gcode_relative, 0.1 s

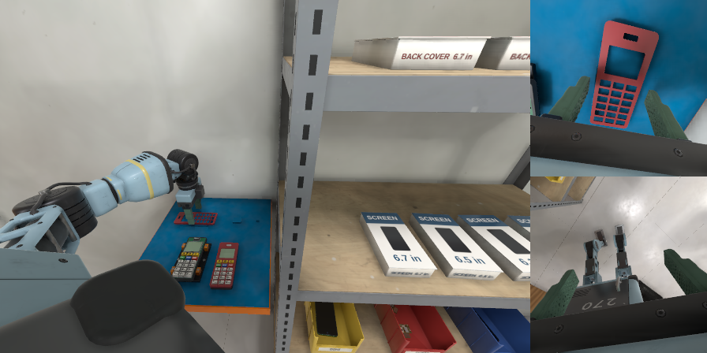R 263 -141 358, 0 0 -100, 0 -100 0, 110. L 446 620 35, 1 0 -100, 80 60 1, 71. Base. Head 39 32. Camera 150 56 548, 66 54 -52, 63 -78 0

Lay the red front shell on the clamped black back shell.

T2 G91 G1 X0.0 Y0.0 Z-4.7
